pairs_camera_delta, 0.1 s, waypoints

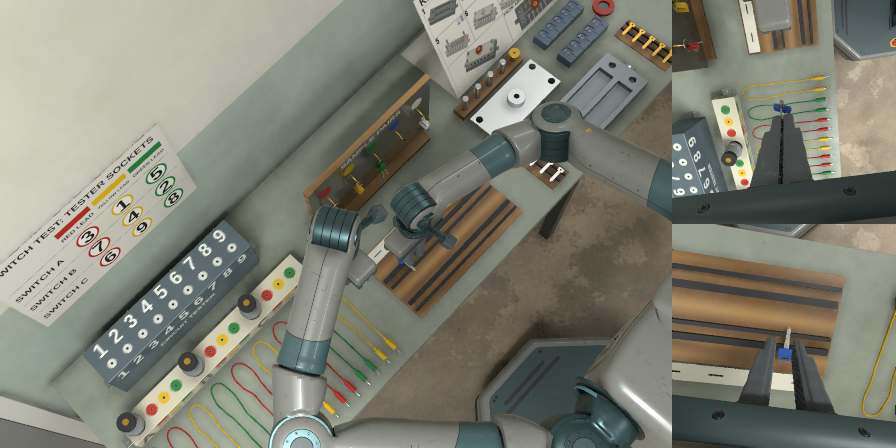R 171 69 1814, 9 40 91, -71 67 -23, 20. L 20 99 1556, 8 34 94, 71 64 -30, 1. Base. Camera 1813, -8 -34 -94

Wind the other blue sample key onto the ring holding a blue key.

R: position x=-4 y=+7 z=+5 rotation rx=+3.5 ry=-0.8 rz=-1.4 | L: position x=+1 y=-1 z=+0 rotation rx=+0.2 ry=-0.1 rz=+0.1 grip=-1 | base forward=+0 left=+0 turn_left=+0.0
